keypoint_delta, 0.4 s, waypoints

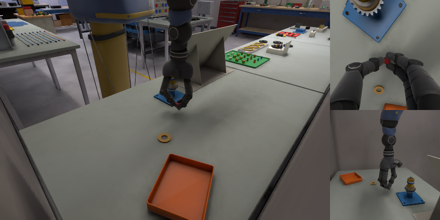R 46 374 619, -1 100 1, 98 1 -18, 2, tips 0 -12 175, 15 11 177, -15 13 178. Base. Camera 425, 0 55 83, 100 0 0

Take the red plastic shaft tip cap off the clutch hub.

R500527502505501499497501500t500510496i500492497m500490496 B500500500
